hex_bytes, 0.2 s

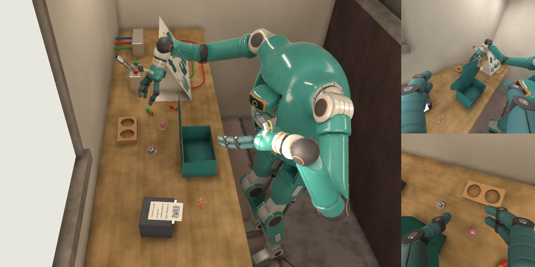R -207 945 1291, -34 87 -36, -51 15 84, 61, tips 0 -40 146, 12 38 146, -12 38 146. L 134 728 853, -65 28 71, 70 -15 70, 126, tips 0 75 145, 12 -74 147, -12 -74 147. Base. Camera 1129, 2 66 75, 100 -2 0

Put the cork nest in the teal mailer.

8818B39B36F874A930828800800800800800800800800800800800800800800800000800800800800800800800800800800800800
